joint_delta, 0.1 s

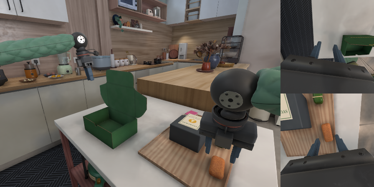R joints 106 56 -108 127 79 -80 86, 666 -240 84, 25 -7 -97, -25 -97 0, 50. L joints 97 51 -85 79 99 -93 -1, 907 409 213, 6 -16 -99, -51 -85 11, 40. Torso joints 449. Base. Camera 305 -138 364, 89 34 -31, 36 -93 -1

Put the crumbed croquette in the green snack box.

R478498493492477515496500 L500500500499500500500500 B500500500
